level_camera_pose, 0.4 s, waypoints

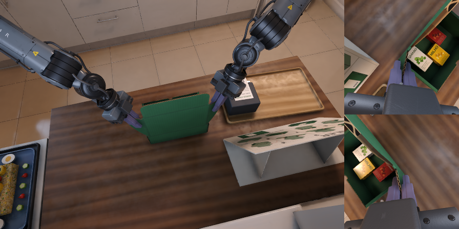R -164 627 318, 48 87 -15, -30 0 -95, 7. L 104 627 374, -38 86 -33, -65 0 76, 6. Base. Camera 1594, -6 87 48, 100 7 0
R459657330548587485470500405007 L526657343462586467435500576006 B500500500

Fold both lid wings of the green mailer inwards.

R459657332543586475449500414005 L525657346470587460420500560004
